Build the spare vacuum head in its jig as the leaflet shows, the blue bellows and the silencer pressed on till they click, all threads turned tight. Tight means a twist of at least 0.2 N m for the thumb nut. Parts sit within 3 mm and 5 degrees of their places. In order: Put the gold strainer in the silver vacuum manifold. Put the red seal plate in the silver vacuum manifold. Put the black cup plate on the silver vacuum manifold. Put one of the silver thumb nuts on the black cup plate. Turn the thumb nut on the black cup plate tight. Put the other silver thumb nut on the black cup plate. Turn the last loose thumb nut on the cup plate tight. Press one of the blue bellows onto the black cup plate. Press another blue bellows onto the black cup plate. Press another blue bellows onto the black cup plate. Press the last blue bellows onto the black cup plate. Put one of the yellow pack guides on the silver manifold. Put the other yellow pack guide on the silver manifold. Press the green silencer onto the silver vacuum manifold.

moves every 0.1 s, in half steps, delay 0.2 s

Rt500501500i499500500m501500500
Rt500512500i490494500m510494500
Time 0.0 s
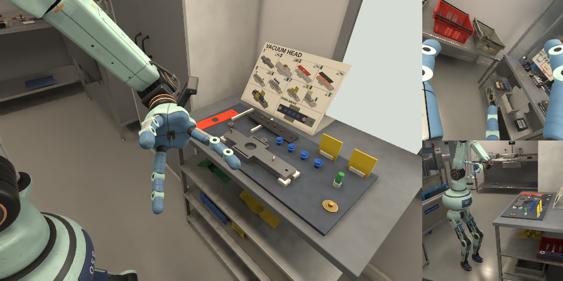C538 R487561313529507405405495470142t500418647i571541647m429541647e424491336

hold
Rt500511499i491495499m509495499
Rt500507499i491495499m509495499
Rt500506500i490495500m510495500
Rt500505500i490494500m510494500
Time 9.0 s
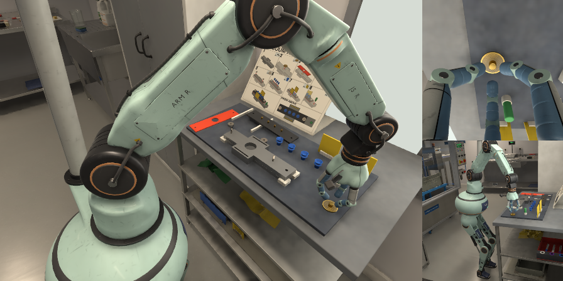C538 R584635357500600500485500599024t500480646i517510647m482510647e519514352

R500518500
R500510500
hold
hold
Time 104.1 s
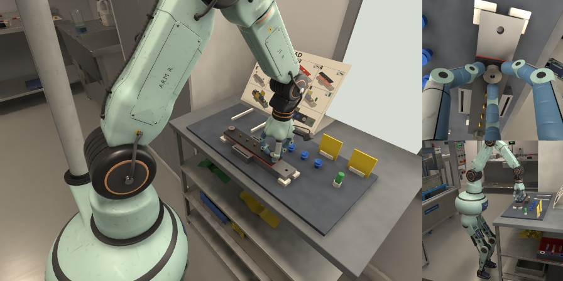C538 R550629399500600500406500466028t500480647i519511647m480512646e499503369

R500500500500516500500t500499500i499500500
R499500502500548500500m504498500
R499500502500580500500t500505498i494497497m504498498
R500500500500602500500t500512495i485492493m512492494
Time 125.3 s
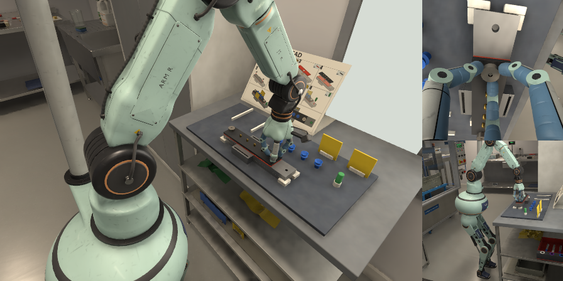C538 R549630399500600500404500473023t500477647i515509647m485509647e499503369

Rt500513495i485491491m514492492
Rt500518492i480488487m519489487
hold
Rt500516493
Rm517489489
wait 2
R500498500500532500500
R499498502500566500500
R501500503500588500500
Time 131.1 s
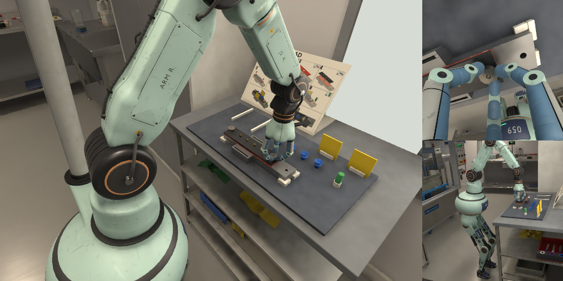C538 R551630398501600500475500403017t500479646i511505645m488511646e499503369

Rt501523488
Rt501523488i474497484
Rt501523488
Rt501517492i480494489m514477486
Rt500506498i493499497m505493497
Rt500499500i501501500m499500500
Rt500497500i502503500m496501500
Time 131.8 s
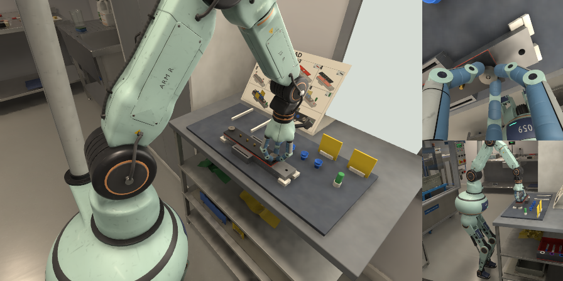C538 R551630398501600500465501406017t500479646i511504645m489511646e499503369

Rt500495500i503503500m494501500
Rt500490500i510509500m487503500
R497500501t500494500i511511500m487502500
Rt500499500i509509500m491500501
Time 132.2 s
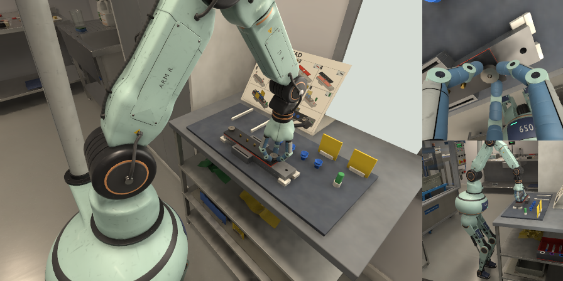C538 R550630399501600500464501407025t500476646i517506646m487514646e499503369

Ri503503500
R500494500
R500488500
R500480500
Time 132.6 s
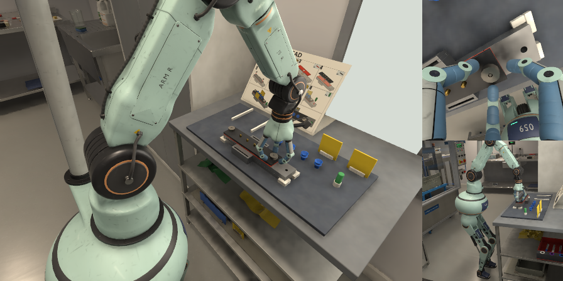C538 R550630399501600500464501407043t500471646i526515646m475515647e499503369

R502476501499498502500t500503500i497498501m504498500
R505480512499484502500
R511486525500464500500t500501500i500500501m501499499
R514494533500440500500t500506498i493496497m507496497
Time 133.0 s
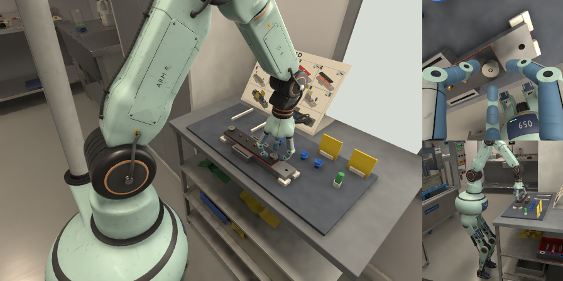C538 R550627399501600500465500406041t500472646i525515646m475515647e497502368

R514498536500422500500t500501500i498499499m501499500
R514500533500416500500t500504498i493496497m506496498
R513502530500414500500t500498501i502501501m498501501
R514502528502412501500
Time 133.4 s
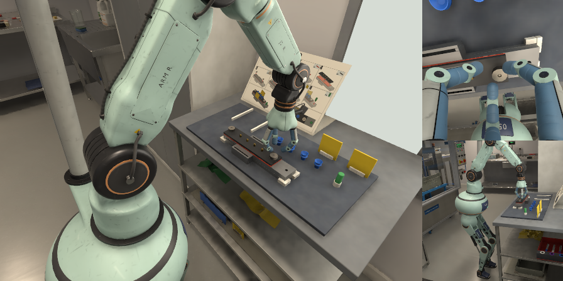C538 R552624405500600500506500400030t500477645i520512645m481511645e498503370

R513502526502414501500
R511502525500414500500
R509504526500412500500
R510504527500414500500
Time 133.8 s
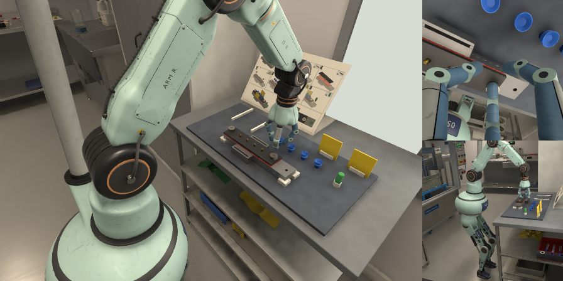C538 R555624411500600500565500424032t500475646i521512646m479512646e500506373

R510504524500414500500
R511502525502412501500
R511502525502414501500
R511504525500412500500
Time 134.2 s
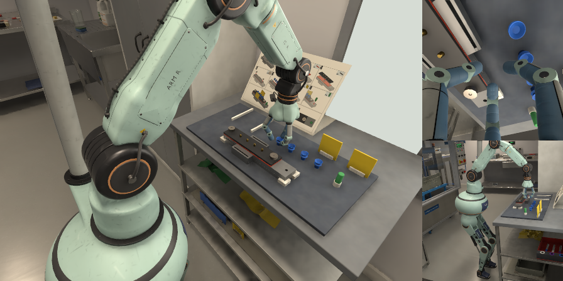C538 R557625416500600499596500471033t500475646i522513646m479512646e502509377

R510504527500414500500
R511504529502414501500
R514504528502414501500
R514504531501420498500
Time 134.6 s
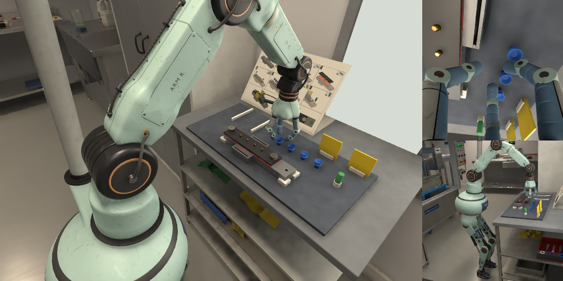C538 R560626421500600500593500536033t500475646i522513646m479512646e504512380

R513506530501430498500
R509504526500446500500
R506502517500466500500
R504502509500484500500
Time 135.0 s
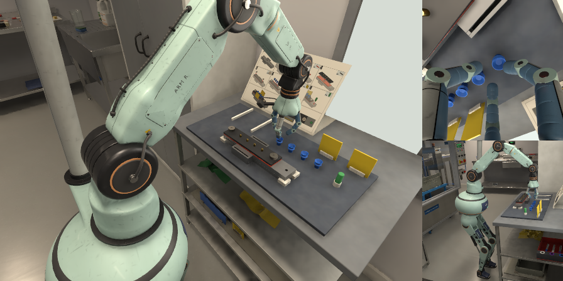C538 R563627429500600500550500587033t500475646i522513646m479512646e507516383

hold
hold
hold
R499512497501502498500
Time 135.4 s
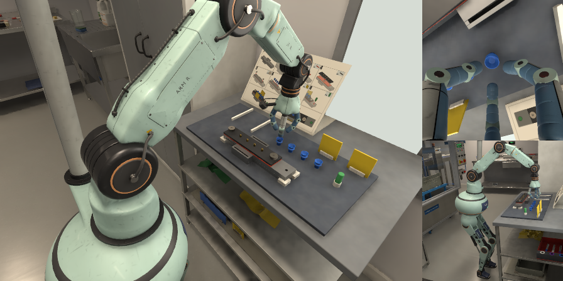C538 R564627431500600500535500594033t500475646i522513646m479512646e507518385

R499526497
R499536497
R500538500
R500534500
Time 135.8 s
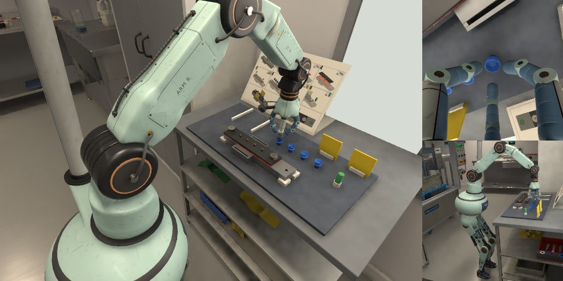C538 R563631431501600500536500593033t500475646i522513646m479512646e508519385

R500528500
R498518499
R500508500
R500504500
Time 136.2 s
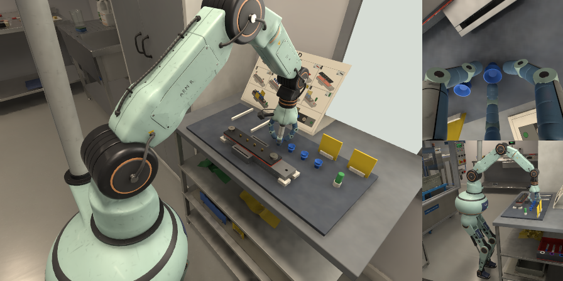C538 R563638431501600500536500593033t500475646i522513646m479512646e510522387

hold
hold
Rt500504500i496498500m503498500
hold
Rt500504500m503498500
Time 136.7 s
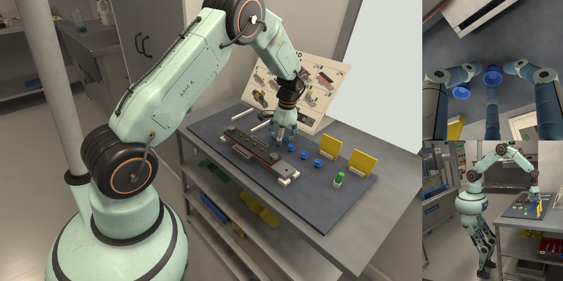C538 R563639431501600500536500593033t500475646i522513646m479512646e510523387

Rt500504500i496498500m504498500
Rt500504500i496498500
Rt500504500i496498500m504498500
Rt500501500i499499500m501500500
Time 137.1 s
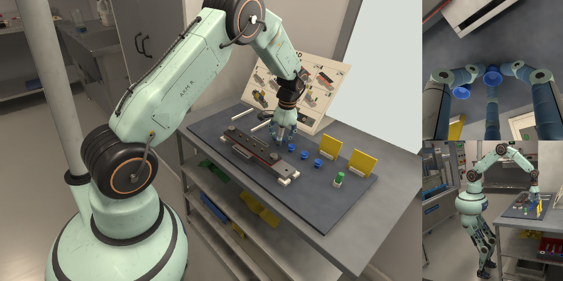C538 R563639431501600500536499593024t500481646i517510646m483510646e510523387

Rt500508496i489493494m510494495
Rt500516492i480488488m520489488
Rt500521488i474485482m526485482
Rm525486483
Rt500519489m524486484
hold
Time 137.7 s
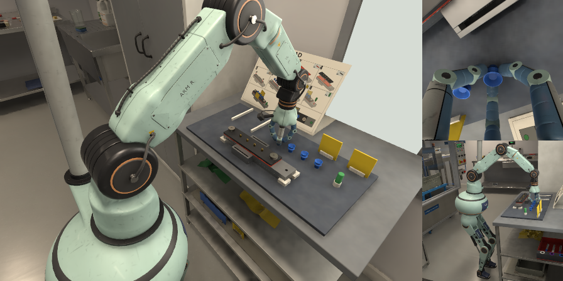C538 R563639431501600500536499593019t500483646i515509646m485509646e510523387

hold
R500494500
R500486500
R500480500
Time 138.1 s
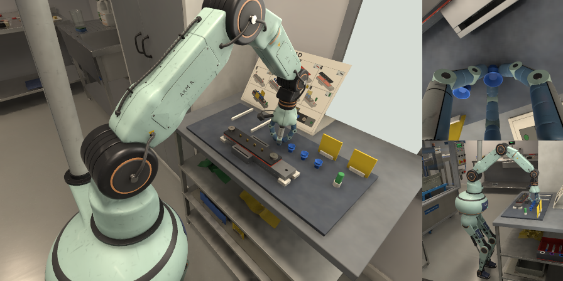C538 R563639431501600500536499593018t500483645i515509646m485509646e510523387

R498474499
R493468492
R482466483
R465462464
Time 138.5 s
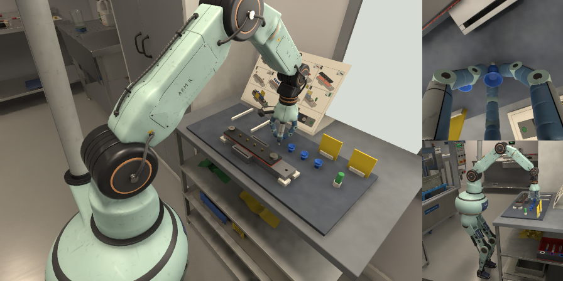C538 R563634431501600500536499593018t500483645i515510646m485509646e509521386

R447462447
R437468437500502500500
R435476436
R443486442500500500500
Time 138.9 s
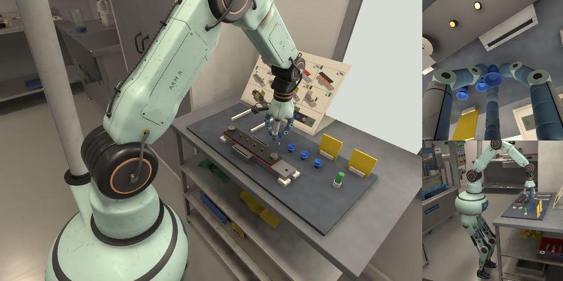C538 R554626422501600501536499593018t500483645i515510646m485509646e502511380

R453496453
R470504472
R486506488
R496504495
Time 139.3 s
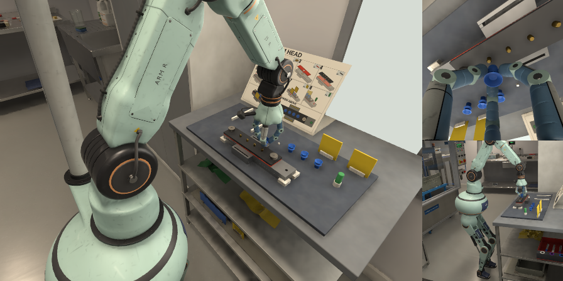C538 R543624410502600501537498593018t500483645i515510646m485509646e493501372

hold
hold
hold
R500504500499500497500
R500508500
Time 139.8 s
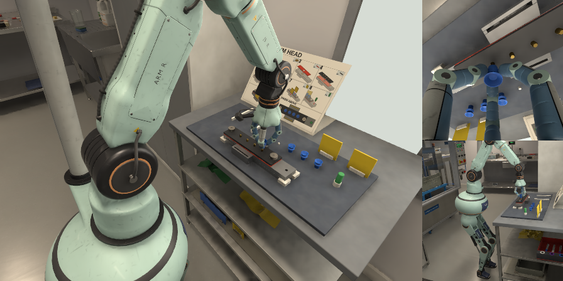C538 R542624409501600501537499593018t500483645i515510646m485509646e493500371

R500510500
R502510501
R500510500t500518490i476484483m525487483
R500508500
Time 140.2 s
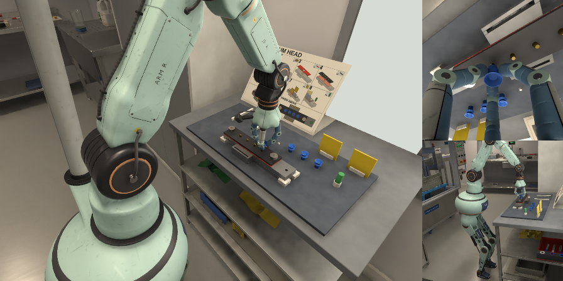C538 R542626409503600501537498593018t500483645i515510646m485509646e493501371

R500506500501498498500
hold
R500500500500500500500
hold
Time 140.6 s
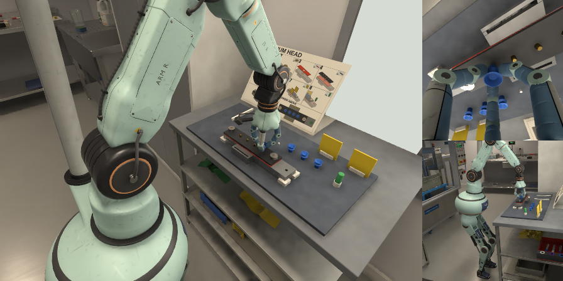C538 R542627409503600501536498593018t500483645i516509646m485509645e494501372

hold
R500506500
R500512500
R500514500
R500516500i475486483m524487484
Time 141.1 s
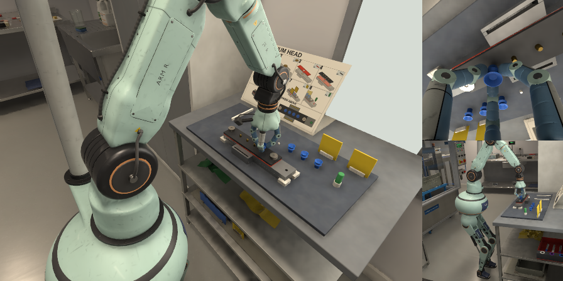C538 R542628409503600501536498593018t500483645i516509646m485509645e494501372

R500518500
R500518500
hold
hold
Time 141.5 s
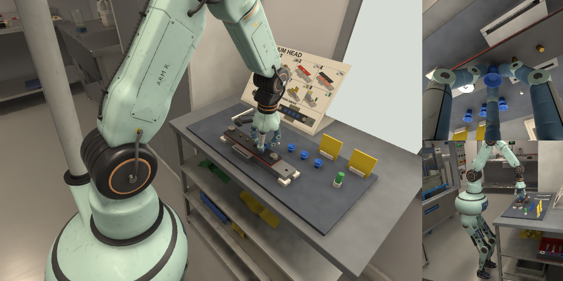C538 R542629409503600501536498593018t500483645i515509645m485508645e495502373

R500508500
R500500500
R500496500
R500494500
R500494500
hold
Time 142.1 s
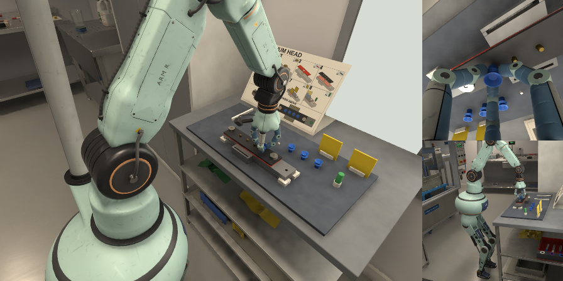C538 R542629409503600501536498593018t500483645i515509645m485509645e494502372

hold
Rt500510495i487492493m513493493
Rt500501500i499500500m501500500
Rt500498500i502501500m498501500
Rt500496500i503502500m497502500
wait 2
Rt500499500i501501500m498501500
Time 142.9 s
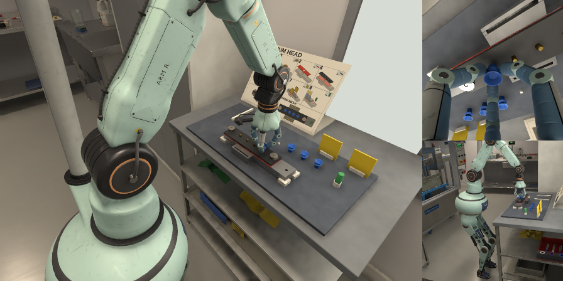C538 R542628409503600501536498593024t500480646i518510646m483510646e494501372

Rt500498500i502501500
R500496500t500498501m498501501
R500490500t500498501
R500482500i501500501
R498476499m499500500
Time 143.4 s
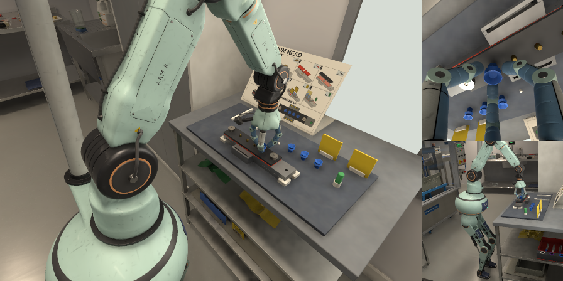C538 R542627409503600501536498593030t500477646i520512646m480512646e494501372

R503474502t500499500i501500501m499501500
R513476505
R534486513
R563498522499500502500
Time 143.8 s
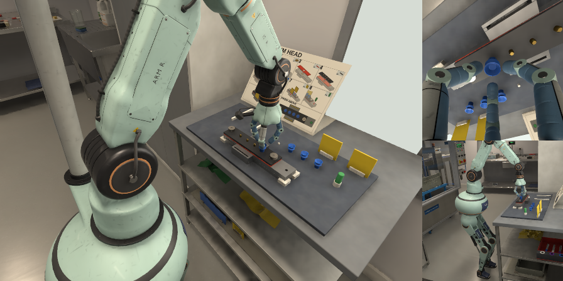C538 R543622410503600501536498593033t500476647i521512647m479512647e492499370

R583510528
R588520531501500503500
R582524530
R572524527500500500500
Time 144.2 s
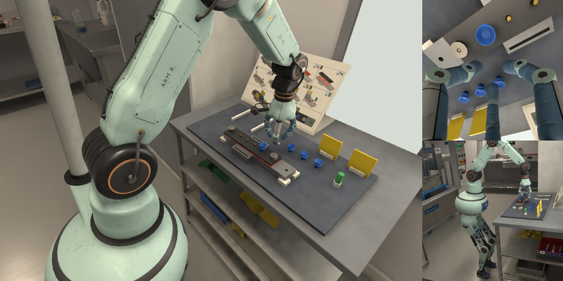C538 R557622414502600500536499593033t500475647i522512647m479513647e498505373

R557520521500500500500
R538514515
R519508506
R508502502
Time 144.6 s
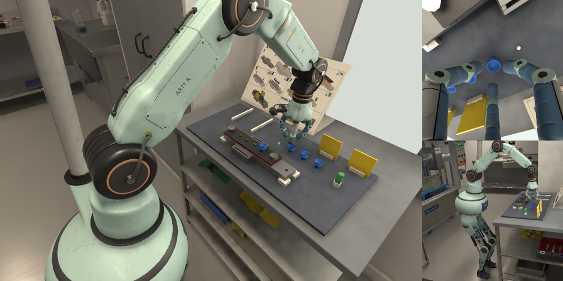C538 R571627420500600500536500593034t500475647i522512647m479513647e510516379

hold
hold
R498514499
R496528500
R496536500
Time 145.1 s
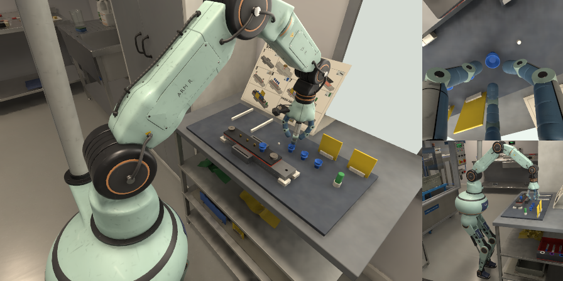C538 R573627420500600500536499593034t500475647i522512647m479513647e511518379

R498536499
R500532500
R500528500
R500516500
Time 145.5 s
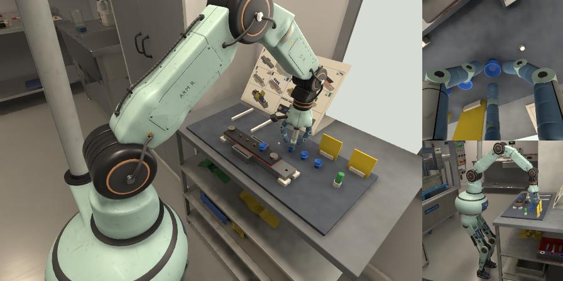C538 R572633420500600500536499593034t500475647i522512647m479513647e513521381

R500508500
R500504500
hold
Rt500505500i495497500m504497500
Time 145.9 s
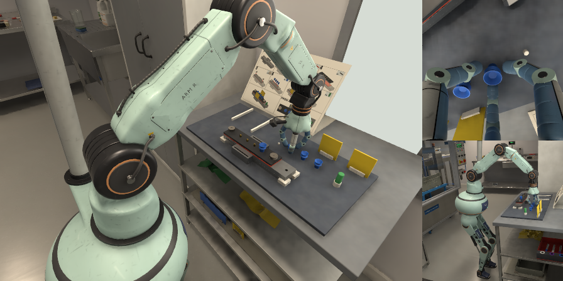C538 R572638420500600500536499593034t500475647i522512647m479513647e514523382

hold
Rt500505500i494497500m505497500
Rt500505500i494497499m505497500
Rt500505500i494497499m505497500
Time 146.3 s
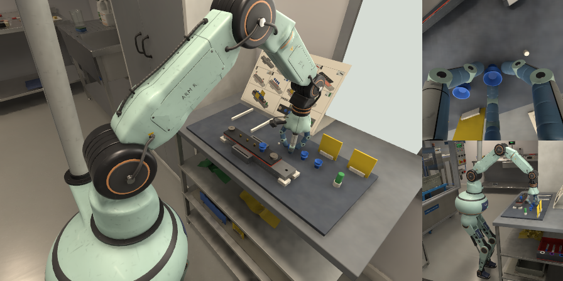C538 R572639420501600500536499593027t500479647i519510647m481511647e514523382

Rt500504498i494497497m505497497
Rt500511494i484491491m515491491
Rt500518489i475486483m524486483
Rt500521488i474485481m526485482
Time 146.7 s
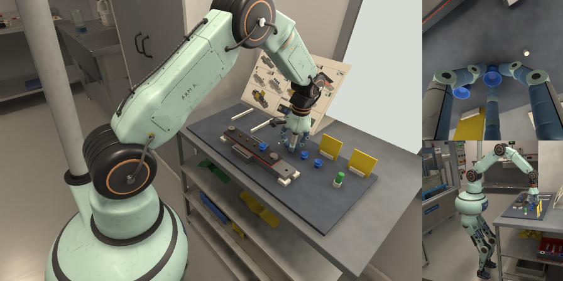C538 R572638420501600500536499593021t500481647i516509647m483509647e514523382

Rt500519490i474485482m526486483
Rt500519490
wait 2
R500494500
R500488500
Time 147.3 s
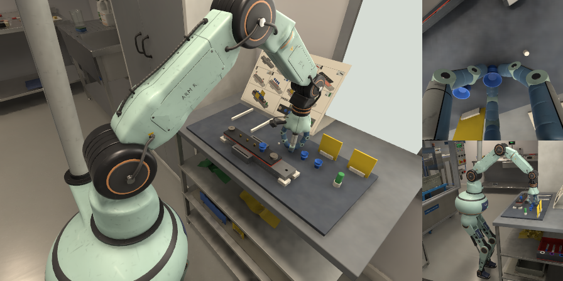C538 R572639420501600500536499593018t500483646i515508646m484509646e514523382

R500480500
R498474499
R491462500
R479452497
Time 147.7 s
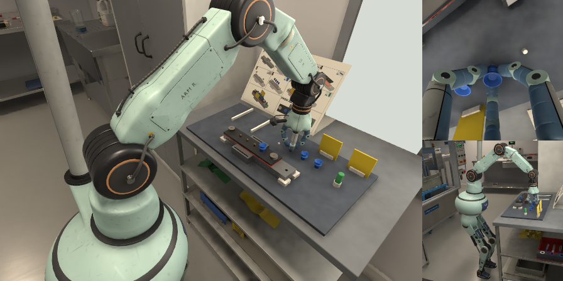C538 R572637420501600501536499593018t500483646i515508646m484509646e514522381

R455446495
R431446493
R417456492498500499500
R409466490
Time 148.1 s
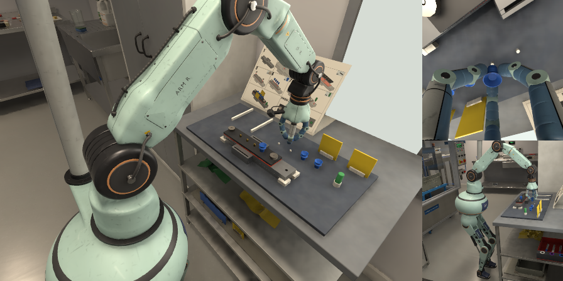C538 R567626420501600501536499593018t500483646i515508646m484509646e508514378

R406482491500500500500
R409496490
R429510492500500500500
R452522496
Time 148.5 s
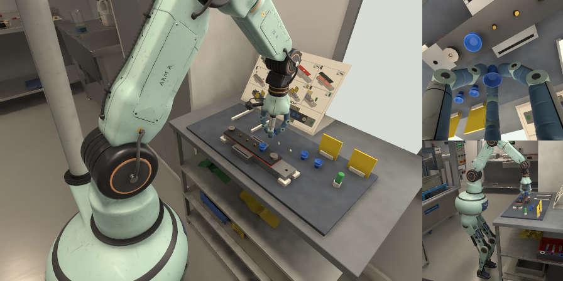C538 R550619418502600500536499593018t500483645i515508646m484509646e494502374

R476524498
R491520500m526487483
R498512499
hold
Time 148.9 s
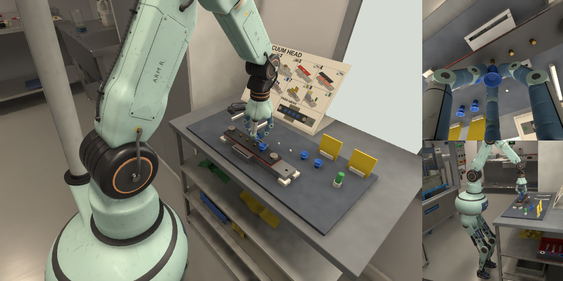C538 R536623416503600501536498593018t500483645i515508646m484509646e490500373

hold
R500500500
hold
R500504500503500499500
R500508500
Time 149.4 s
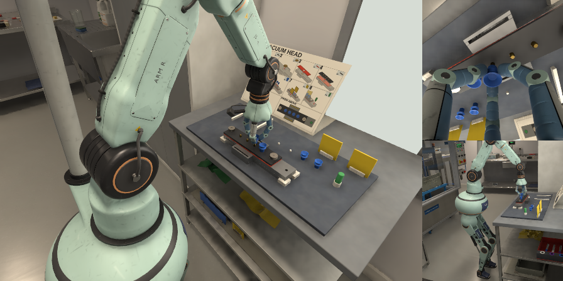C538 R536624416502600501536499593018t500483645i515508646m484509646e490500374

R500508500
R500508500
R500510500
R500510500
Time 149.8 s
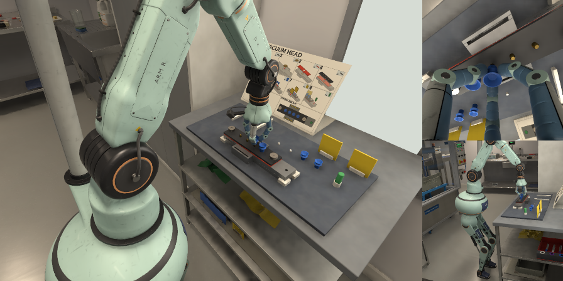C538 R536626416503600502536497593018t500483645i515508646m484509646e491500374

hold
hold
hold
R500506500
R500514500
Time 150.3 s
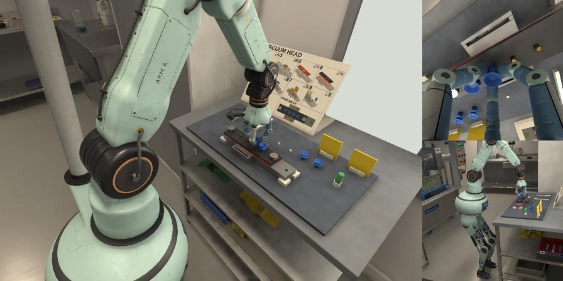C538 R536627416503600502536497593018t500483645i515508646m484509646e491501375

R500516500
R500516500
R500518500
hold
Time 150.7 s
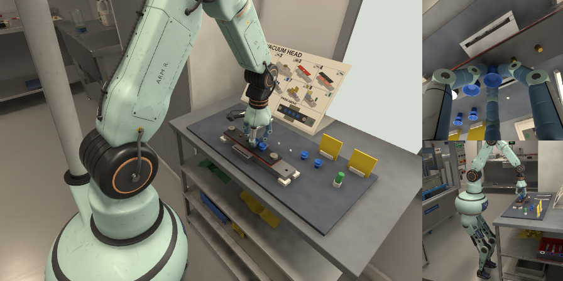C538 R536629416503600502536497593018t500483645i515508646m485509646e492502375

Rm525486484
hold
R500508500
R500502500
R500496500
R500494500
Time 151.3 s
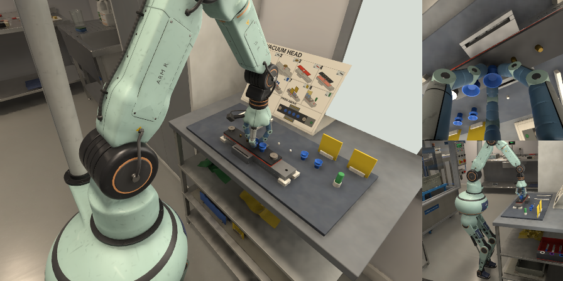C538 R536629416503600502536497593018t500483645i514508646m484509646e492502375

R500494500
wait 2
Rt500510496i486492493m514492493
Rt500501500i499500500m501500500
Rt500498500i502501500m498501500
Rt500496499i503502499m497502499
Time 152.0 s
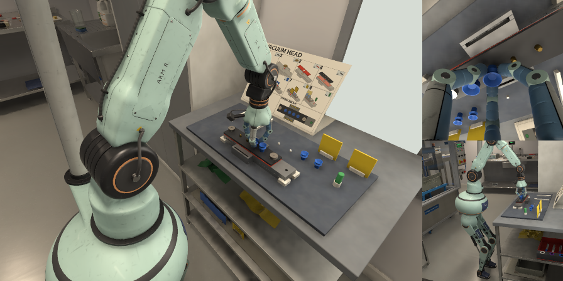C538 R536628416503600502536497593019t500482646i515508647m484509647e492502375

Rt500496499i503502499m497502499
hold
Ri503502500
Rt500499501
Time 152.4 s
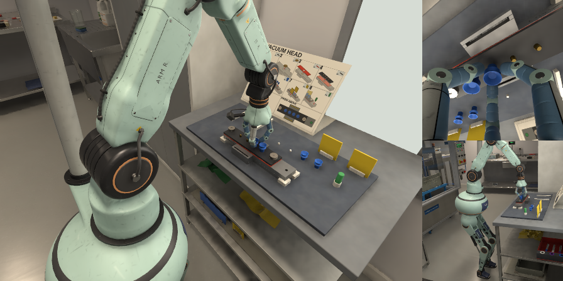C538 R536628416503600502536497593026t500479645i518510646m481510646e492501375

R500496500t500499501m499501500
R500490500t500499501
R500482500
R500476500
R505474498t500499500i501501500
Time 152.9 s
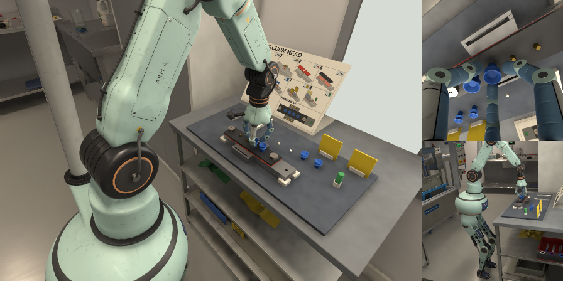C538 R536627416503600502536497593031t500476646i521512646m479512646e491501374

R517476498
R540484495
R570496489
R591506485499500502500
